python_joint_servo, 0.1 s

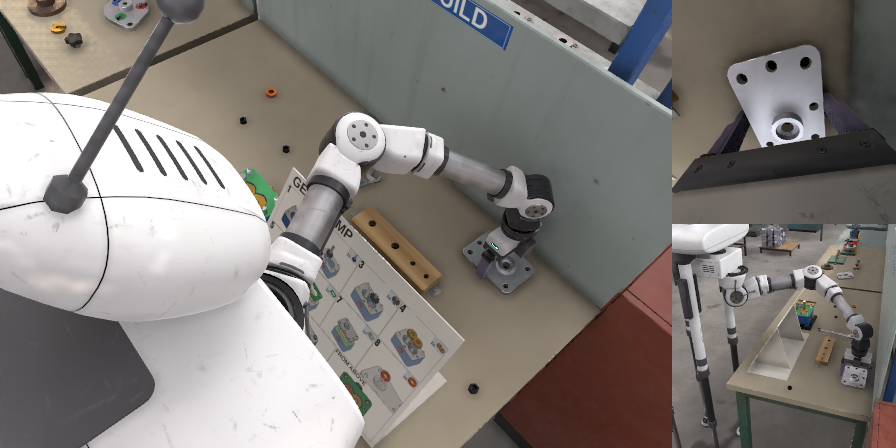R joints -35 100 112 84 76 69 -133, 815 -41 13, -1 -1 -100, 100 -3 -1, 100. Torso joints 669. Base. Camera 140 -255 998, 38 42 -82, 78 -63 3
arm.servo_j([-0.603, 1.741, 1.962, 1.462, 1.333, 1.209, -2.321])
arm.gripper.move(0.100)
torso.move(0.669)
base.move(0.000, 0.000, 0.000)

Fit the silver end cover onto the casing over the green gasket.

arm.servo_j([-0.605, 1.747, 1.959, 1.465, 1.329, 1.212, -2.321])
arm.gripper.move(0.091)
